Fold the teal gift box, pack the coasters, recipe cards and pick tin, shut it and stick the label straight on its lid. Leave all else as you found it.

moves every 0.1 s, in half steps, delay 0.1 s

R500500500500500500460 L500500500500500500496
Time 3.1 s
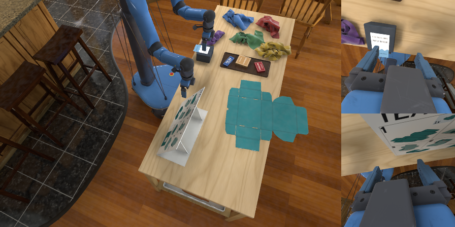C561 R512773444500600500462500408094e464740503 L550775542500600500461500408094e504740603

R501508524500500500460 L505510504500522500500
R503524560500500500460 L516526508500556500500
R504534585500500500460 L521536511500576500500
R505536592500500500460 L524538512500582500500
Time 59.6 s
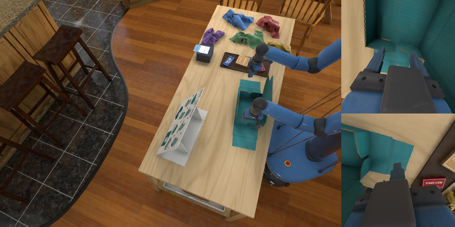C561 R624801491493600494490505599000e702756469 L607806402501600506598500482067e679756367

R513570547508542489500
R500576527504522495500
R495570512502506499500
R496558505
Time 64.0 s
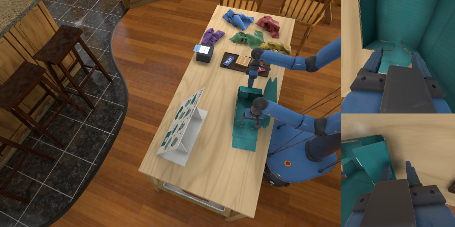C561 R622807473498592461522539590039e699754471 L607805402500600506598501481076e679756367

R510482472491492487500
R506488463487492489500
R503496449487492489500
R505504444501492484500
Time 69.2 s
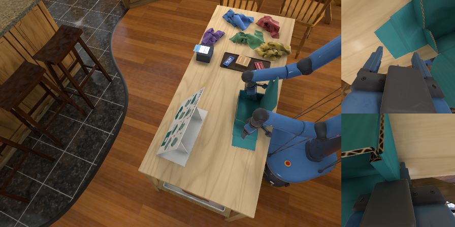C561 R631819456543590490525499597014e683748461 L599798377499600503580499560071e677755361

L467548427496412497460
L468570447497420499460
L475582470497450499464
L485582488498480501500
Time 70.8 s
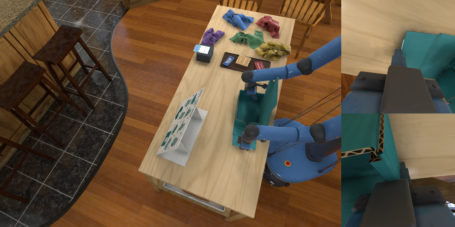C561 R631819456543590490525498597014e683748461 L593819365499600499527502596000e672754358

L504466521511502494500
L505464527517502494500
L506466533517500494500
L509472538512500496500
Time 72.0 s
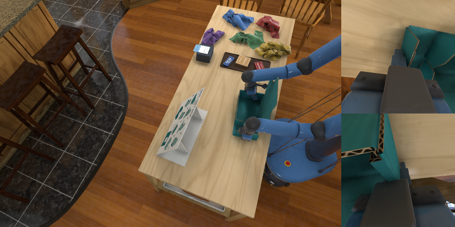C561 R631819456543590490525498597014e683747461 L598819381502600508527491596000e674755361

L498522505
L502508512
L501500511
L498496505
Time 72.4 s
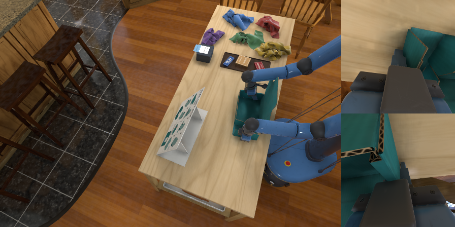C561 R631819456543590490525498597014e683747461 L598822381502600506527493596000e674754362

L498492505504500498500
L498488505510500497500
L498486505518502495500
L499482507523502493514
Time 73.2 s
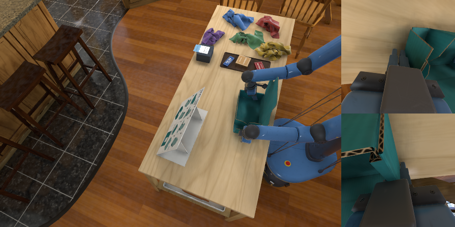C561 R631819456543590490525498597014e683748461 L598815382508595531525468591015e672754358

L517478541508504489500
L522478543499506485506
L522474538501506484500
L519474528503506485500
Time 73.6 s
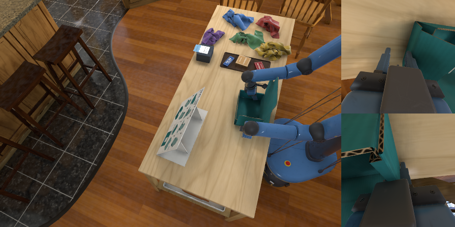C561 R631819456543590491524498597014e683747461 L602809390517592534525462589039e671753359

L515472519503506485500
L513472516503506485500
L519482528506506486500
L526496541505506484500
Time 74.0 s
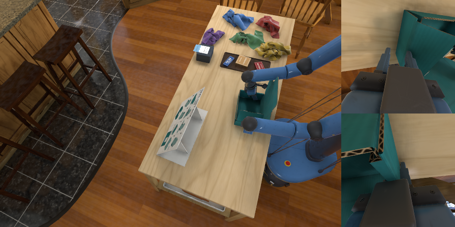C561 R631819456543590491524498597014e683747461 L606803394528589536525457587040e668752361

L531506547493508486500
L533514542477508490500
L531530525462506492500
L523546506456506493495
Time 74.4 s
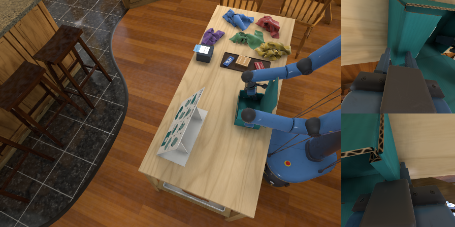C561 R631819456543590491524498597014e683747461 L613804403537589525525464590040e667751365

L521554496461506491500
L519554493469504489500
L517546494477502490500
L513534495478502493500
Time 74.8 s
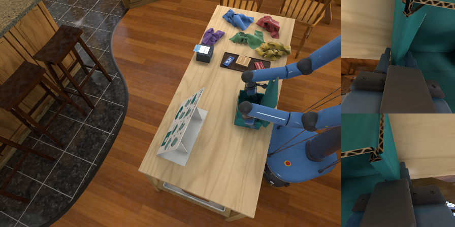C561 R631819456543590491524498597014e683747461 L618815403544590500527487595036e664749372

L503516489483500498474
L495502482487500500500
L496498488491500500500
L498496496493500499500
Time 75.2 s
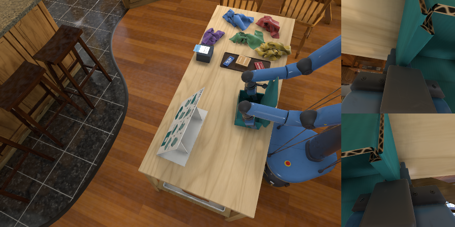C561 R631819456543590491524498597014e683747461 L619817400545589489527498596015e663747374

L499496498
L497496499497500499494
L497498499
hold
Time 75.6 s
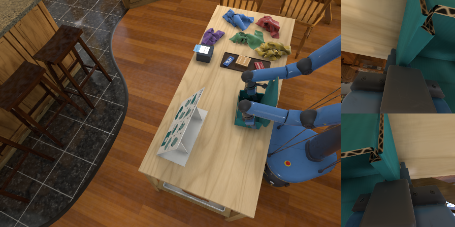C561 R631819456543590491524499597014e683747461 L619817400544589487527500596014e663747375

hold
hold
hold
hold
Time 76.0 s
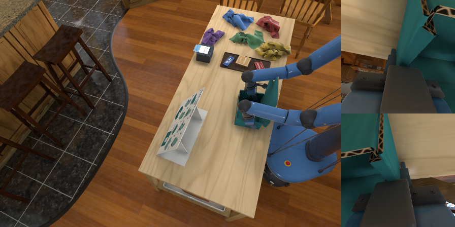C561 R631819456543590491524499597014e683748461 L619817400544589487527501596014e663747375

hold
hold
hold
hold
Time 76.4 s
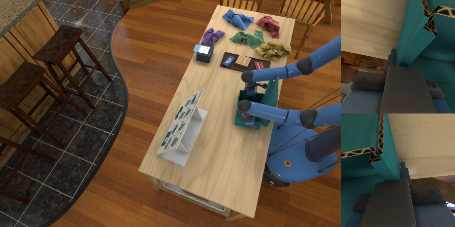C561 R631819456543590491524499597014e683748461 L619817400544589487527501596013e663747375

hold
hold
hold
hold
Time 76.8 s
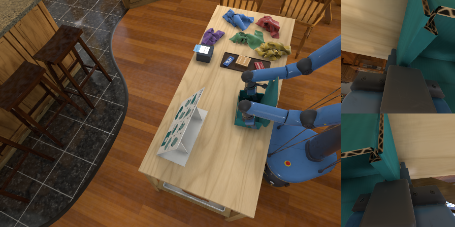C561 R631819456543590491524499597014e683748461 L619817400544589487526501596013e663747375

L498510501498502496508
L500522500495502496500
L502532499495502494500
L504542500494502492500
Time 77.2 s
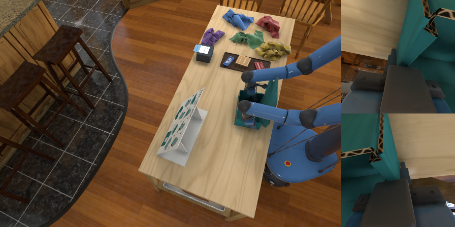C561 R631819456543590491524498597014e682747461 L619818399545588487526501596014e662746375

L506540499
L508534498
L508522498
L506514499495502489500
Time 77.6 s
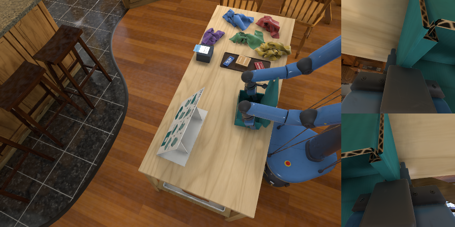C561 R631819456544590491524498597014e682747461 L618819400543589487526501596014e662746375

hold
hold
hold
R508526498499500485516 L506524499494502488516
R510536497498500483500 L509534500492502484500
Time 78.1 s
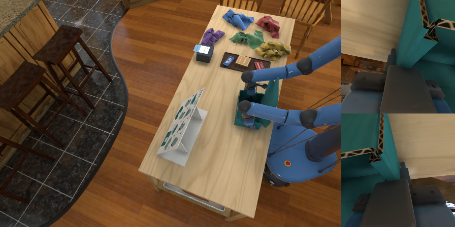C561 R631819456544590491524498597014e682747461 L618819400543589487526501596014e662747375

R510538497 L509536500
R510538497497498481500
R512536498
R512534498
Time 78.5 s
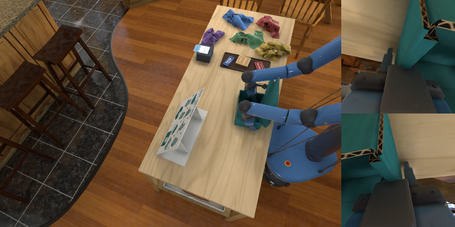C561 R631820455543590491525498597030e681746461 L618820400541590487526502596030e661745376

hold
R508530498 L509528500
R489508506499500498500 L489508506499500498500 B500500500
hold
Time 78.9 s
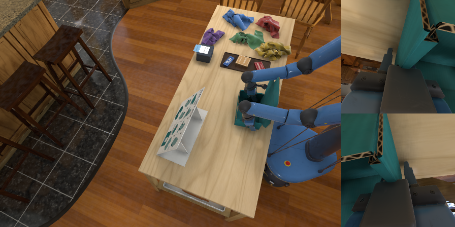C561 R631820456543590492525497597030e681746461 L618820399542590486526503596030e661746376

hold
hold
hold
hold
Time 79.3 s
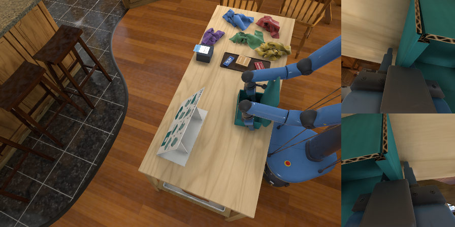C561 R629820456540591492525497597030e683748461 L616820400539591487526503597030e663748375

hold
R508504498495498482500 L508502498495502482500
R513498495493496474500 L511496499493502474500
R512502496494496480500 L507500501495502478500
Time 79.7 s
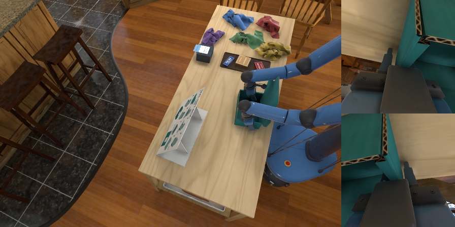C561 R630819456544589491525497597030e681746461 L617819400542590486527503596030e661746376

R508508498496498488500
R506510499
hold
R500504500 L498502501
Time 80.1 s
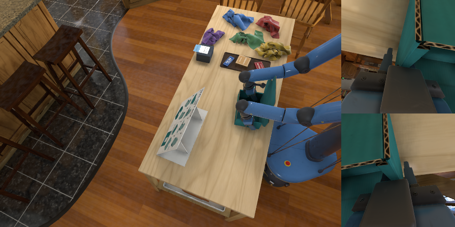C561 R631818456549586490524498597030e678744461 L618818400547587484527502596030e659744377

R481474503498498496500 L481470507
R459438508499498503500 L461436516499500494500
R449426515501500520500 L453426518506500511500
R455434514501502533500 L456436516513498529500
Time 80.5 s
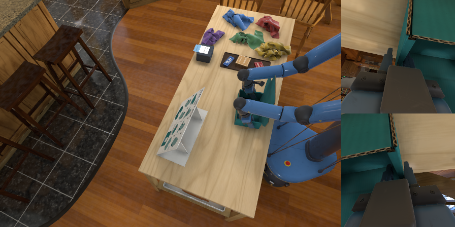C561 R626812456549587490524498597030e676743461 L613811402549586484527502596030e655741379

R468444521502502535500 L459444512517500532510
R483464554504502525500 L447450511510512515500
R500490588505500513500 L438462510504526495500
R509508605505498502500 L440478511508548489500
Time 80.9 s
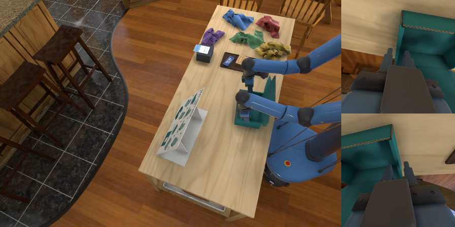C561 R619799463528596491525502597030e682747463 L603798404533594491530498595030e656742377

R517516606505498493500 L451490510519566493500
R522516603504498487500 L460496514530572505500
R526512599502498483500 L464498518536570517500
R524508582498498479500 L480504522532558519500
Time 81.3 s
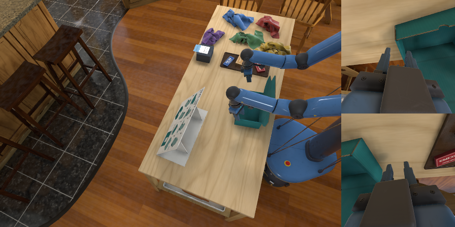C561 R622802486531595494523498597030e682746471 L591795407531594489568486572040e646733381

R520506564495500473500 L492508524526546516500
R517506559493502470500 L496512527525544514500
R519508571493500479500 L500514531531550516500
R521510588 L509516536537562519500
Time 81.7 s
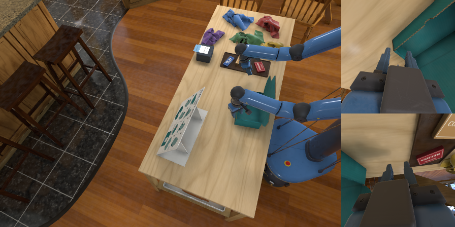C561 R626803500546588492523497597030e672736481 L588796412518598500590484541040e651738379

R517510568 L519514537541570522500
R508502528 L524512537541570522500
R501500502 L517510525529548517500
R499500498502500499500 L506506508513520507500
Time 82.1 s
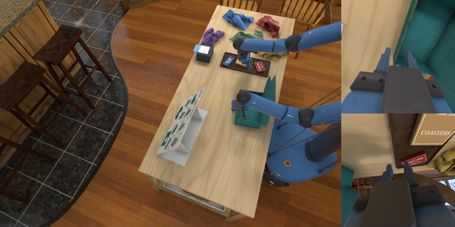C561 R630805515552585489523498597030e668729489 L591799421508597524599496484040e660746375

L501502502
hold
R500502500 L501500502500500500500
hold
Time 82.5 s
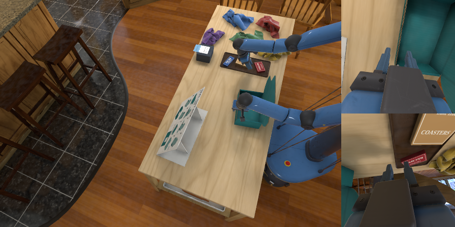C561 R629805515552585490523497597030e667729489 L592800422507595529597500475040e661747374

L501504502502500499500
L504522512505498497500
L505540522508498498500
L506546524506500499500
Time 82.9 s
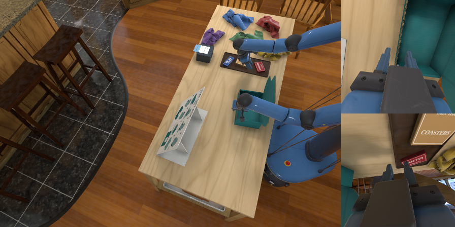C561 R629805515552585490523497597030e667729489 L592802423508595531597500476040e661747374

L504540516
L504522507
hold
hold
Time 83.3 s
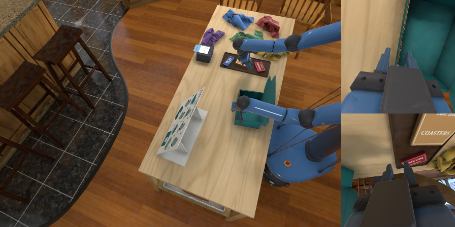C561 R629805515552585490523497597030e667729489 L593810427508594533597500476040e661746375

L501498497500500500460
L500500500
L500500500
hold
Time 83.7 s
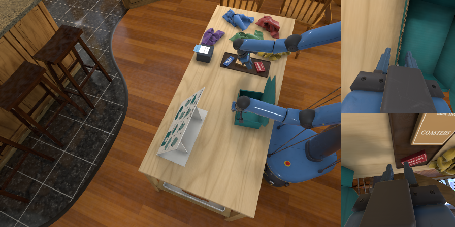C561 R629805515552585490523497597030e667729489 L593810427508594533597500476040e661746375

hold
hold
hold
hold
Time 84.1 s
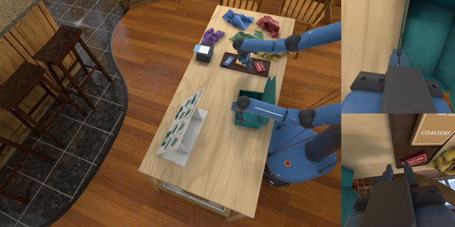C561 R629805515552585490523497597030e667729489 L593810427508594533597500476006e661746375

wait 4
L503498501
hold
L503498501
hold
hold
L500492496500496500500
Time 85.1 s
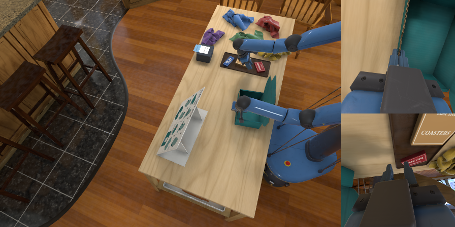C561 R629805515552585490523497597030e667729489 L594810427508594533597500476006e661746375

L502460479495482496500
L506426459489462492500
L519418436485438488500
L534426422482420487500
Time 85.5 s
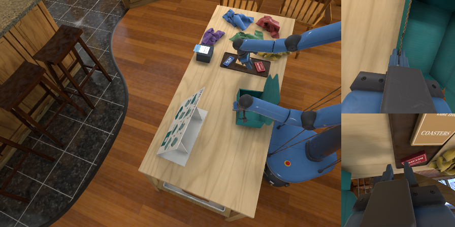C561 R629805515552585490523497597030e667729489 L594802422506595531599497490006e664748373

L550430418481412485500
L561428417482410487500
L567432411490410498500
L567438403499408512500
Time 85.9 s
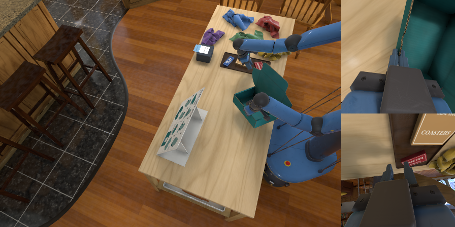C561 R629805515552585490523497597030e667729489 L604786405498598519585491552006e675754367

L563450395501406515500
L556462395503408514500
L550476405503410510500
L545484416503410505500
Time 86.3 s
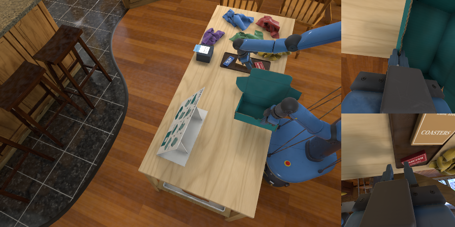C561 R629805515552585490523497597030e667729489 L617775383477597511533497594006e696760358

L537488432505410506500
R500500500 L531490446506412508500
L522492459507414510500
L511496469507414510500
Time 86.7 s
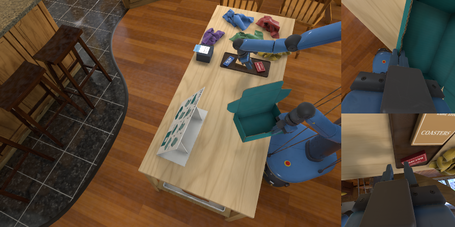C561 R629805515552585490523497597030e667729489 L626772368470595497467493594006e708761355

L498502479510414511500
L485506485511414512500
L469510489511416512500
L456514489508416512500
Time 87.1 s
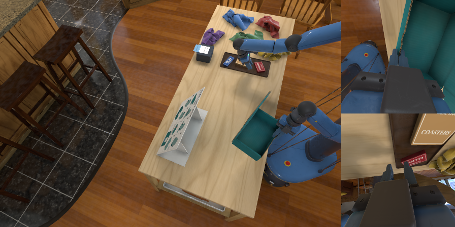C561 R629805515552585490523497597030e667729489 L626772363469594482418483554006e708761354

L444518484508416512500
L441518472506422511500
L463512438498450505500
L491506404494480497500
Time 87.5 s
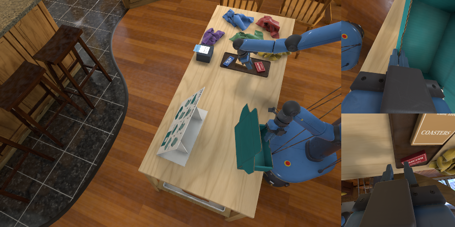C561 R629805515552585490523497597030e667729489 L614776359477593470403475495006e696760358

L501512389494494488500
L498520391494494480500
L488534398497492477500
L476546405501492475500
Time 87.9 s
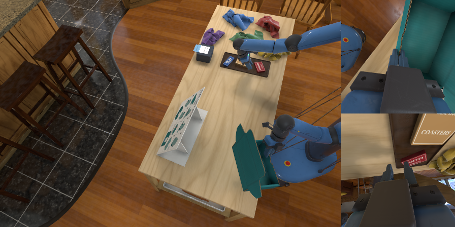C561 R630805515552585490523497597030e667729489 L613779337489593465403483485006e691759355

L466554412502494479500
L462558418502496486500
L459562420501498493500
L460558426
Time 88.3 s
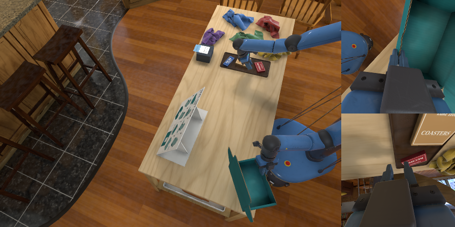C561 R629805515552585490523497597030e667729489 L606791317507594466402499479006e678756350

L474534455
L492510484
hold
hold
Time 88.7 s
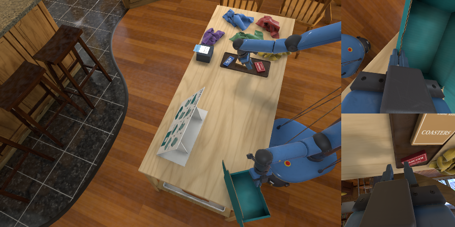C561 R629805515552585490523497597030e667729489 L600799306508594467402500479006e673754346

hold
hold
B500497496
B500487486
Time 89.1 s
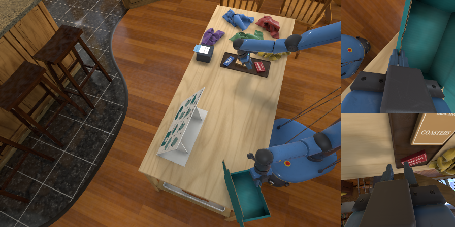C561 R629805515552585490523497597030e667729489 L600799307507594466402500479006e673754346

B501473471
B501459457
B500450447
B500444441
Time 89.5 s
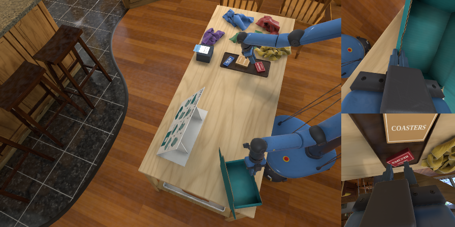C561 R640804532552585487530496595030e677729504 L595800327505594467401500487006e671754362

B500443440
B499446443
B499454450
B499465460
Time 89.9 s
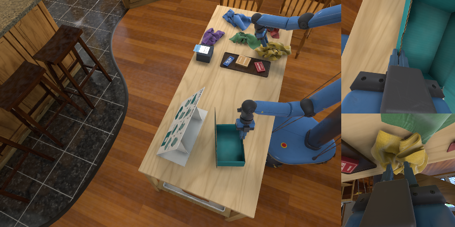C561 R672806573548585477547498588030e702729538 L590799379499594465400500505006e671754398

B500477473
B500490488
hold
hold
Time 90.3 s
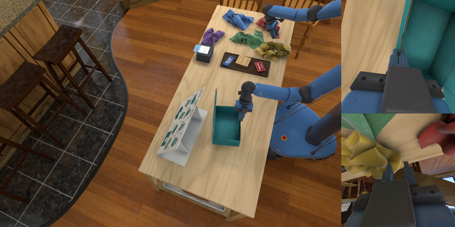C561 R691806589545585472555498584030e717729551 L592798404495594465401500514006e673754415

L491538495 B500499499
L490566499
L494556503
L500532503501500501524
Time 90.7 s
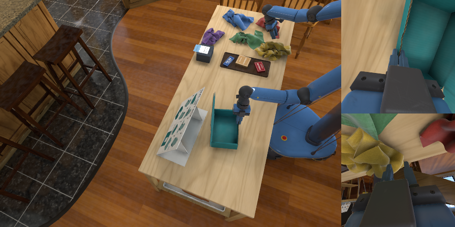C561 R690805588546585473555497584030e717729551 L590807401496594466401501514006e672754415

L500516500
L500510497
hold
hold
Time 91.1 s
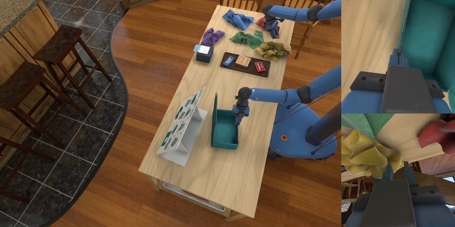C561 R690805589546585473555497584030e717729551 L590811403495594467401500514013e672753415

hold
hold
hold
hold
